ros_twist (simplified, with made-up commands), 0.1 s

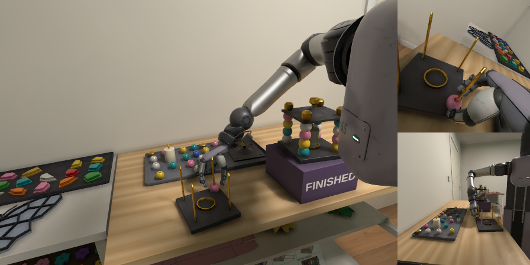R 360 -246 862, -7 34 -94, 98 21 0, 35, tips 13 15 105, 20 63 106, 6 63 105, -8 34 55. Base. Camera 255 316 1239, 22 -91 -36, -98 -20 -9

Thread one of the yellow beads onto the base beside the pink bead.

twist: {linear: {x: -0.003, y: 0.007, z: 0.188}, angular: {x: 0.00, y: 0.00, z: 0.00}}
gripper: {position: 0.035}
thumb: {thumb_x: 0.000, thumb_y: 0.000, thumb_z: 0.000}
index: {index_x: 0.000, index_y: 0.000, index_z: 0.000}
middle: {middle_x: 0.000, middle_y: 0.000, middle_z: 0.000}
ring: {ring_x: 0.000, ring_y: 0.000, ring_z: 0.000}
cmd_vel: {linear: {x: 0.000, y: 0.000}, angular: {z: 0.00}}
